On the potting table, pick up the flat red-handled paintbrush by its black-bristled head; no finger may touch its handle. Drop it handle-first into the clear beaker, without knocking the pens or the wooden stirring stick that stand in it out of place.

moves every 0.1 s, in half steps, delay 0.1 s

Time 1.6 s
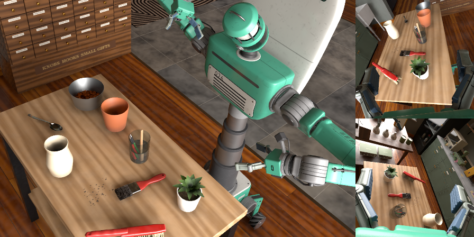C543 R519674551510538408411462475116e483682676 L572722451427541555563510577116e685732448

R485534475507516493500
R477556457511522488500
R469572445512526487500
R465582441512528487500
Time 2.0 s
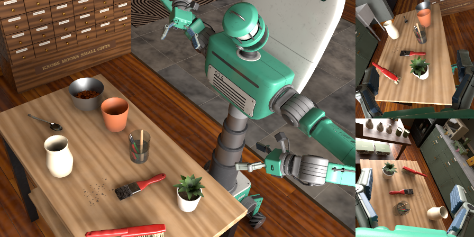C543 R515684544502543410406469484116e484678672 L572722451427541555563510577116e685732448

R465584441512528487500
R465584441513528485500
R465582441513528485500
R463584442512528487500
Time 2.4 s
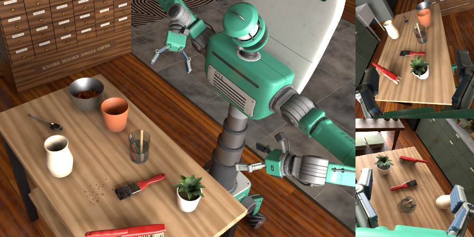C543 R508702530489552415402480501116e486671659 L572722451427541555563510577116e685732448

R465584444512528487500
R465584444512528487500
R465584444512530487500
R466586445514530488500
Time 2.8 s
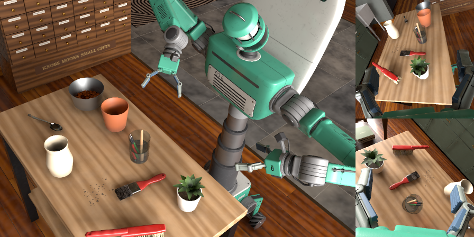C543 R500721517478562424402489519116e486668640 L572722451427541555563510577116e685732448

R466586445513528485500
R466586445513528485500
R466586448512528487500
R468588449512528487500
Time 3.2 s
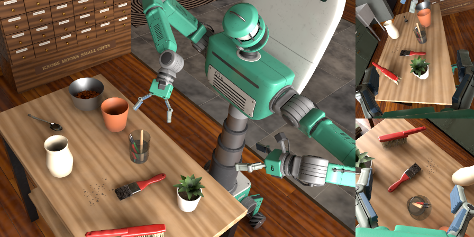C543 R493739505471572437408496538116e487671619 L572722451427541555563510577116e685732448

R468588449512528487500
R468588449512528487500
R468590452512528487470
R470592453512528487500
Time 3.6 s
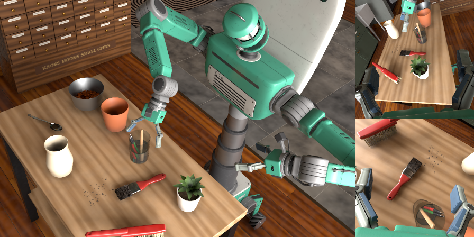C543 R486759493467580451417500556116e487681600 L572722451427541555563510577116e685732448

R471592455512528487500
R471594457513528485500
R473594462512528487500
R476588470512528487500
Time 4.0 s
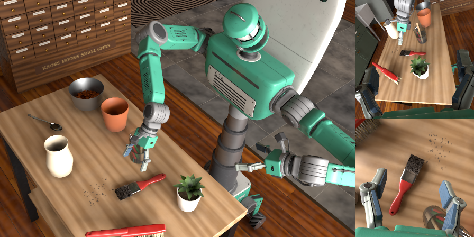C543 R479779483467588467431501572086e489698583 L572722451427541555563510577116e685732448

R482578478512526487500
R488562489511522488500
R494546497508518491500
R499522501
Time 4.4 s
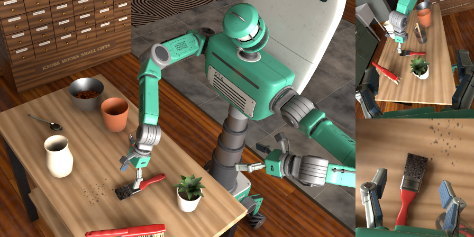C543 R476795478470593481445500583086e493716571 L572722451427541555563510577116e685732448

R500506503499504499500
R499496504
hold
hold
